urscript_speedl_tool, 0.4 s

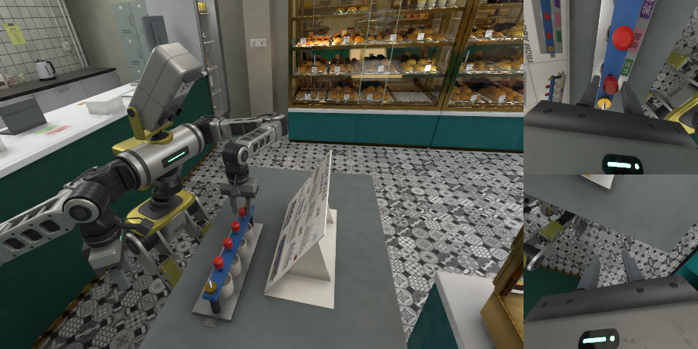R -339 487 388, 0 100 0, 36 0 -93, 39. L -95 546 673, 0 100 0, -97 0 24, 39. Base. Camera 1529, -3 52 85, 100 6 0

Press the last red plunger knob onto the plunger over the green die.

speedl(in_tool([0.000, 0.000, 0.000, 0.00, 0.00, 0.00]), a=5) # right
rq_move(163) # right
speedl(in_tool([-0.055, -0.007, -0.099, 0.00, 0.00, 0.00]), a=5) # left
rq_move(165) # left
set_base([0.000, 0.000, 0.000])
